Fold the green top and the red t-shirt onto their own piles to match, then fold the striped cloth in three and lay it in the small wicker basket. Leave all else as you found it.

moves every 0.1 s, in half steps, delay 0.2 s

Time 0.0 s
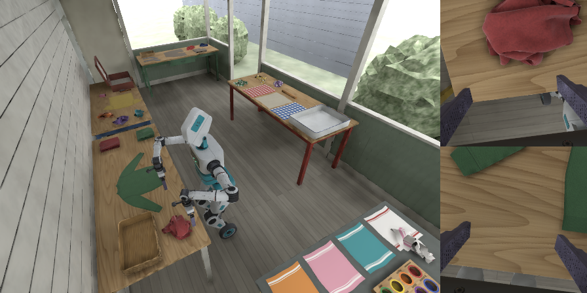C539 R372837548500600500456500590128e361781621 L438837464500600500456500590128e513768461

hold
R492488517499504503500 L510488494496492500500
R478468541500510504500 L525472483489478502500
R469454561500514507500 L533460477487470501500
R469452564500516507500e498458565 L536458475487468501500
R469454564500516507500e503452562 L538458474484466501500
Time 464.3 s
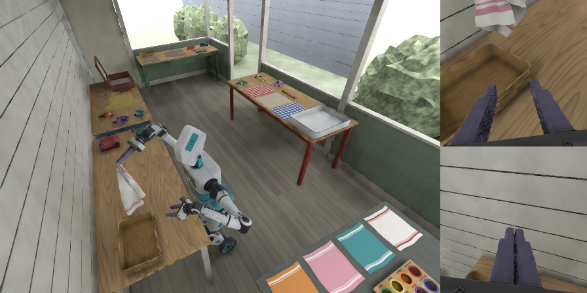C539 R341714485436537432433517572002e378731592 L404805459419552528532500595050e528795424

R485510533492524479500 L477506516498504501500
R484508531495524480500 L476506515501502502497
R484510531495522480500 L476506515501502502500
R484510531493524481500 L477508516500504500500
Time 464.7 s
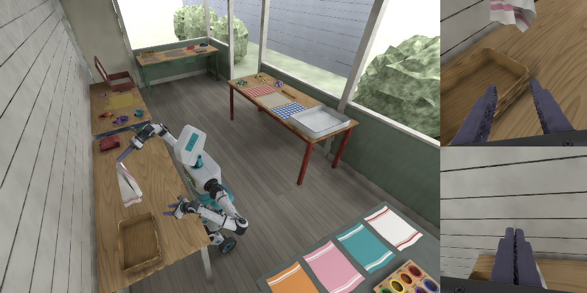C539 R338716492432543441450531581002e380730592 L399807462420552529534500594050e522793421

R485508533493524481500 L475506517500504500500
R487508532495522480500 L477506516501502502500
R487510532494522478500 L477506516501502502500
R485510533492524479500 L477506516501504502500
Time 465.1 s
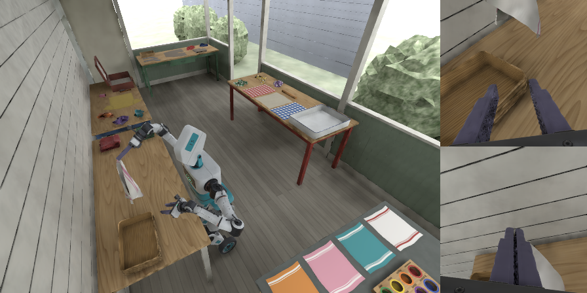C539 R334718499429552452473542586002e382729590 L393808466420551532537500593047e514791417

R485510533493524481500 L476506515
R487510532493522481500 L476506515500502500500
R488510531493522481500 L477506516501502502500
R486510530492522479500 L478506518501504502500
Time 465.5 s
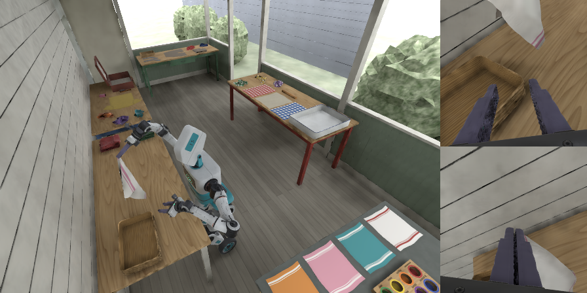C539 R331720506430560460492549587002e383729589 L389810470420551533539500592047e509791416

R489512528489520478500 L481506519e471492494
R490514525485516479500 L483506522498502501497e474486495
R490514525483514480500 L483506527499502503497
R490514525480514479500 L483506527
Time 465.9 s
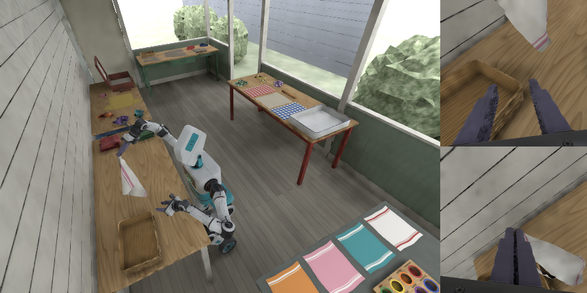C539 R329723513435569467516555582002e382729589 L384811474421550535541500591047e501788414

R491516524480514479500e487508529 L485506526500502500500
R491516524482514478500e489508528 L485506526500502500500
R491514524482512478500e488510526 L484506524
R490514522482512478500 L484506524501502502500
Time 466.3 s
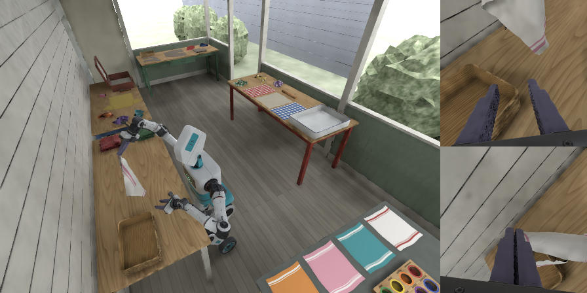C539 R327726517442572463531562572002e380731593 L381812479421549536542500591044e496788413

R490514522481514481500 L484506524
R493514523481514481500 L484504524500502500500
R491514524480514479500 L485504526500502500500
R490514522482514478500 L485506526501502502500
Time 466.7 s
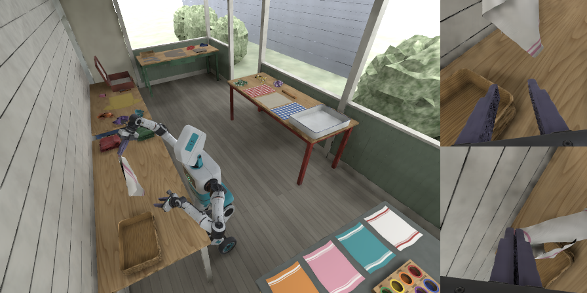C539 R324729523450575457550565557002e376734601 L377814485421549538543500590044e487787413

R490512522482514478500 L484506524501502502500
R490512522480514479500 L484506524501502502497
R491512524480514479500 L485506526500502500500
R491512524482512478500 L485506526500502500500
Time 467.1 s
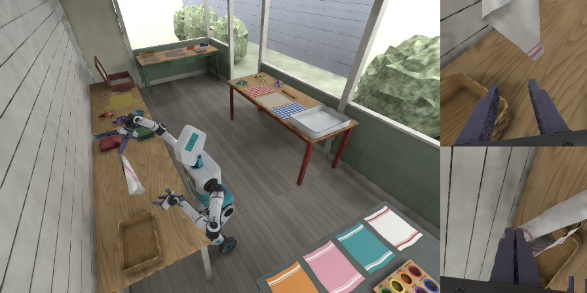C539 R323732528456576452563564544002e373737605 L374815490421548539544500590044e482787413

R490512522483512480500 L485506526501502502500
R490514522483514480500 L484506524501502502500
R490514522480514479500 L484506524500502500500
R490512522480514479500 L485504526500502500500
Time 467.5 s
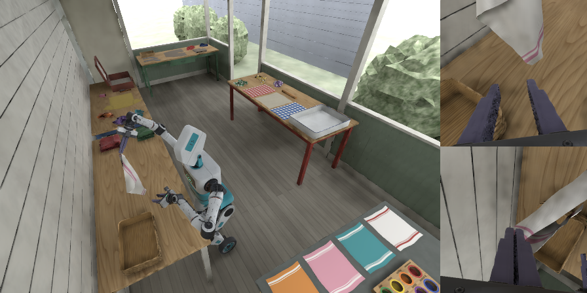C539 R320735533464575445578557526002e370742613 L370817496422547541546500589041e473788414

R489510523482514478500 L485506526500502500500
R492510521483512480500 L486506523501502502500
R494506513488508488500 L491504515501502502500
hold
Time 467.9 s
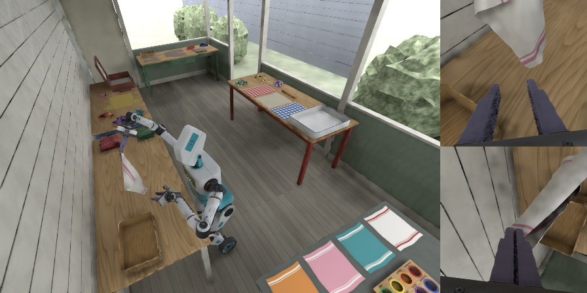C539 R318737538468572438587548512002e368746618 L367818501422548542547500588041e467788415

hold
R502500499
hold
hold
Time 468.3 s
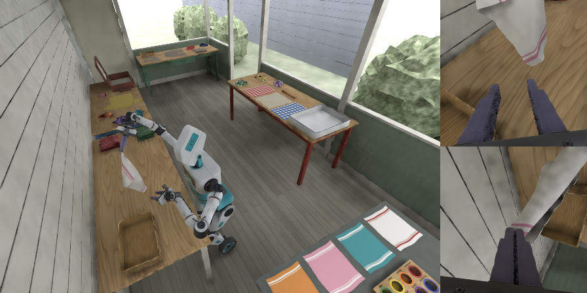C539 R318738539470570436590544506002e368748620 L366818503422547542548500588041e465789415

hold
hold
hold
hold
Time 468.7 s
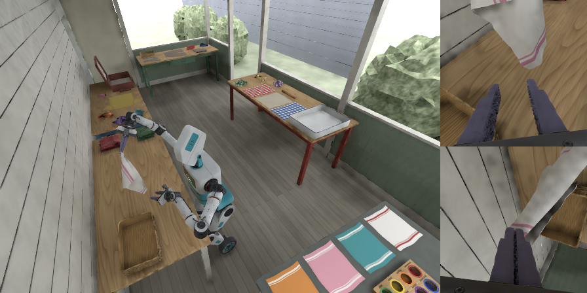C539 R318738539470570436590544506002e368748621 L366818503422547542548500588041e465789415

hold
hold
hold
hold
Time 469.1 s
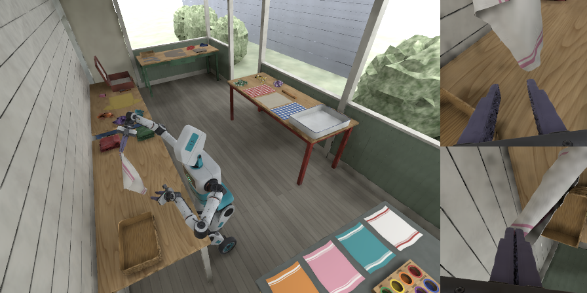C539 R318738539470570436590544506002e368748621 L366818503422547542548500588041e465789415

hold
hold
hold
hold
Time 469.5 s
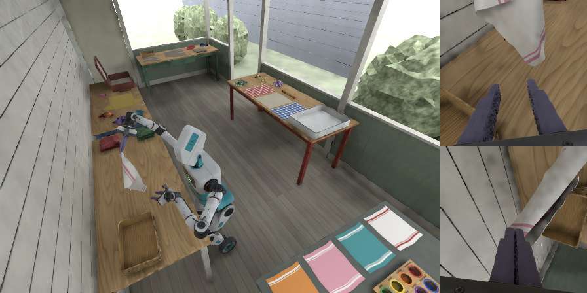C539 R318738539470570436590544506002e368748621 L366818503422547542548500588041e465789415

hold
hold
hold
hold
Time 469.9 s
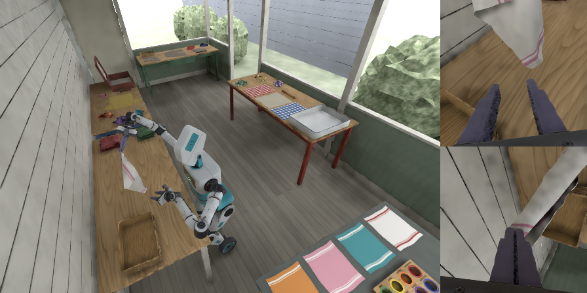C539 R318738539470570436590544506002e368748621 L366818503422547542548500588041e465789415

hold
hold
hold
hold
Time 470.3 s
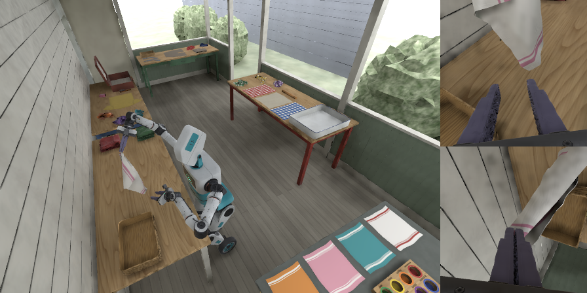C539 R318738539470570436590544506002e368748621 L366818503422547542548500588041e465789415

hold
hold
hold
hold
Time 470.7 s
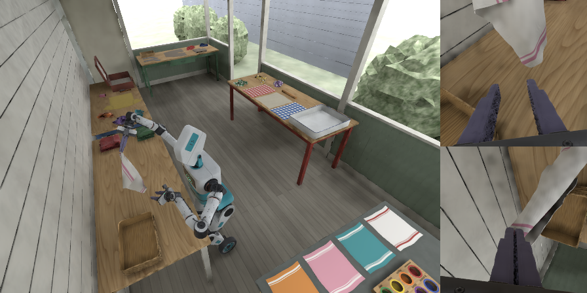C539 R318738539470570436590544506002e368748621 L366818503422547542548500588041e465789415

hold
hold
hold
hold
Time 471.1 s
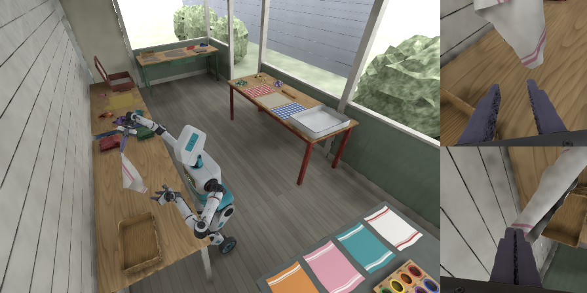C539 R318738539470570436590544506002e368748621 L366818503422547542548500588041e465789415

hold
hold
hold
hold
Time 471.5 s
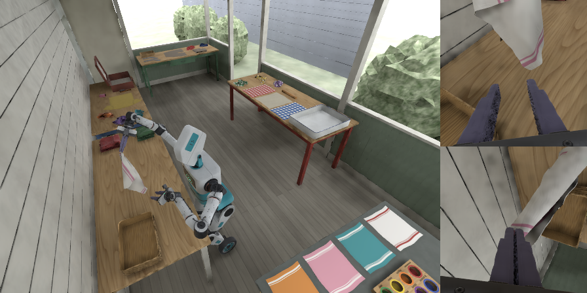C539 R318738539470570436590544506002e368748621 L366818503422547542548500588041e465789415

hold
hold
hold
hold
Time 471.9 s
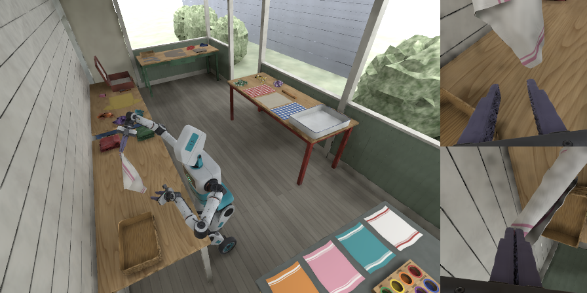C539 R318738539470570436590544506002e368748621 L366818503422547542548500588041e465789415

hold
hold
hold
hold
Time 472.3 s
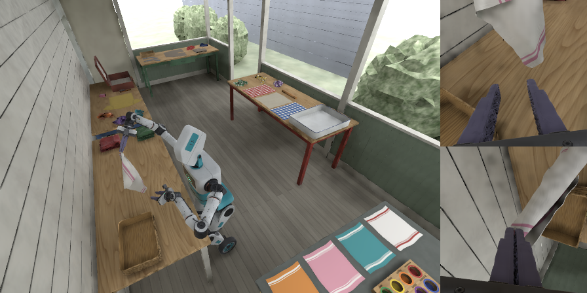C539 R318738539470570436590544506002e368748621 L366818503422547542548500588041e465789415

hold
hold
hold
hold
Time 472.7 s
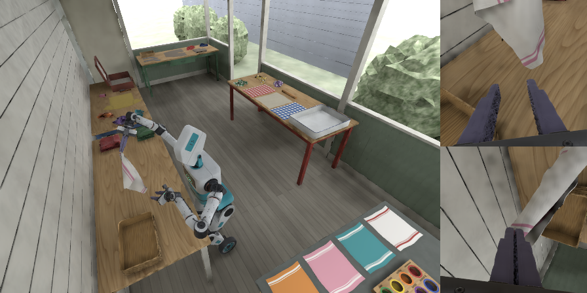C539 R318738539470570436590544506002e368748621 L366818503422547542548500588041e465789415

hold
hold
hold
hold
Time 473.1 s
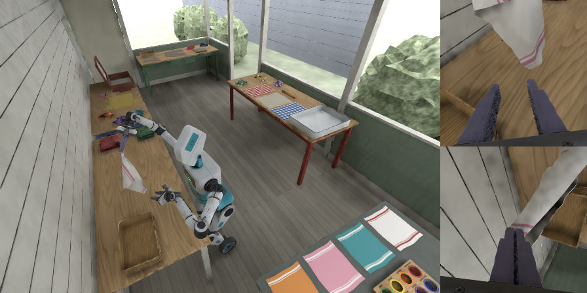C539 R318738539470570436590544506002e368748621 L366818503422547542548500588041e465789415

hold
hold
R492500495500508500500 L486494504500494500500e481490507
R485500488500518500500 L471488511499488503500
R483500487500522500500 L466486514500484504500
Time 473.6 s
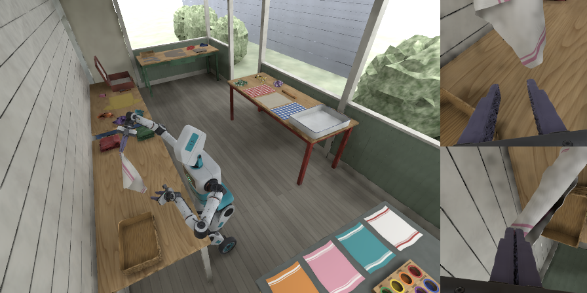C539 R318738539469570436590544505002e368748620 L366818503422547542547500588041e463789416

R484500486500522500500 L467486511500484504500
R484498486500522500500 L467486511500484504500
R483500487500522500500 L468486513500484504497
R483500487500520500500e512484488 L468486513500484504500
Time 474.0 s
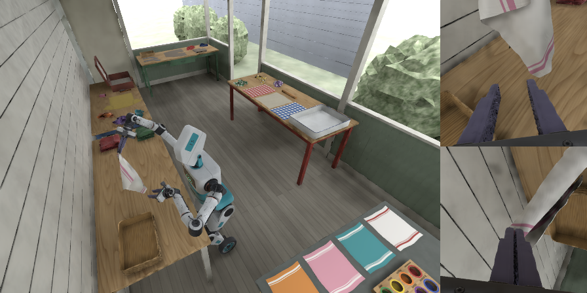C539 R314738536460571442589544491002e369746618 L358815505417545533537501593041e452789420

R484500489498520501500 L467486511500486504500
R485498488498522501500 L467486511500486504500
R485500488500522500500 L468488513502484503500
R485500488500520500500 L468488513502484503500
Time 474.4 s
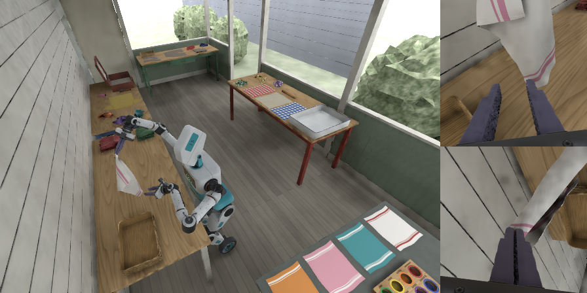C539 R310738534451570448587544477002e370742615 L351812508412542523526502596038e442789426

R484500489500520500500 L469486510500484504500
R484498489500522500500 L470486512500484504500
R484500489501522502500 L470486512500486504500e464490536
R485500488501522502500 L467486511500486504500e466484537
